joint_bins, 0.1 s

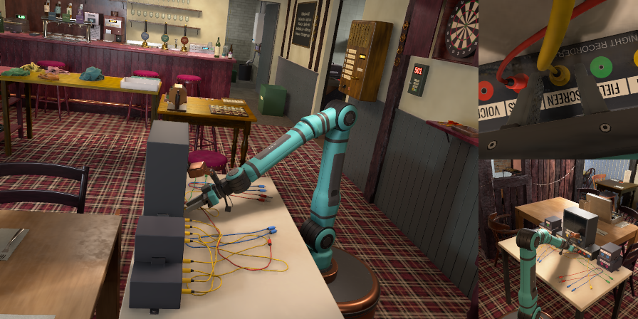R joints -12 -4 127 -83 18 95, 722 72 44, 82 -14 -56, 17 99 0, 36. Camera 1056 1527 767, -32 -89 -32, -95 30 12

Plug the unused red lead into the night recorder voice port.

128 124 128 151 127 102 84
